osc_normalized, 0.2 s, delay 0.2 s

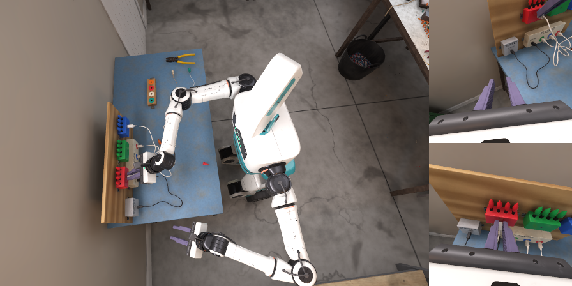R 659 40 964, 76 -8 -65, -10 -100 0, 12. L 511 324 896, 70 -31 -64, -40 -92 0, 34. Base. Camera 317 332 1949, -6 -34 -94, -97 22 -2

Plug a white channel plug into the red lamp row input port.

[0.016, -0.003, 0.000, 0.000, 0.000, 0.000, 1.00, 0.000, 0.000, 0.000, 0.000, 0.000, 0.000, 0.47, 0.000, 0.000, 0.000]
